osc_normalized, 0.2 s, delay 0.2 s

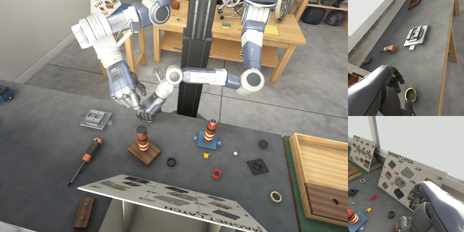R 544 -201 283, -7 51 -86, 99 13 0, 26, tips 16 19 107, 16 75 108, 6 43 74, -10 41 66, -21 39 59. L 383 -220 23, 0 0 -100, -58 82 0, 25, tips 16 -19 106, 16 -75 108, 6 -44 74, -10 -40 66, -21 -39 60. Base. Camera 953 -118 703, -65 1 -76, -4 100 5

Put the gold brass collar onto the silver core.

[0.000, 0.000, 0.000, 0.000, 0.000, 0.000, 0.46, 0.000, 0.000, 0.000, 0.000, 0.000, 0.000, 0.000, 0.000, 0.000, 0.000, 0.000, 0.000, 0.000, 0.000, 0.000, 0.006, -0.002, -0.049, 0.000, 0.000, 0.000, 0.47, 0.000, 0.000, 0.000, 0.000, 0.000, 0.000, 0.000, 0.000, 0.000, 0.000, 0.000, 0.000, 0.000, 0.000, 0.000, 0.000, 0.000, 0.000]
